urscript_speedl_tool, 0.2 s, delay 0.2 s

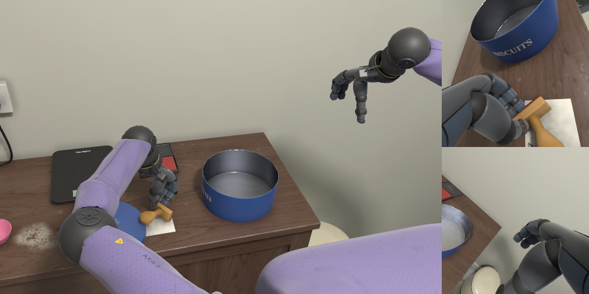R 314 466 815, 0 100 0, -28 0 96, 83, tips 17 -11 104, 26 92 107, 7 92 107. L -106 749 778, -19 95 -24, -59 -30 -75, 12, tips 17 -25 105, 26 -52 106, 7 -52 106. Camera 784, 4 59 81, 100 -6 0

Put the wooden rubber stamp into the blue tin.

speedl(in_tool([0.000, 0.000, 0.000, 0.00, 0.00, 0.00]), a=5) # right
rq_move(0) # right
set_thumb([0.000, 0.000, 0.000]) # right
set_index([0.000, 0.000, 0.000]) # right
set_middle([0.000, 0.000, 0.000]) # right
speedl(in_tool([0.013, 0.015, -0.114, 0.09, 0.02, -0.13]), a=5) # left
rq_move(255) # left
set_thumb([0.000, 0.000, 0.000]) # left
set_index([0.000, 0.000, 0.000]) # left
set_middle([0.000, 0.000, 0.000]) # left
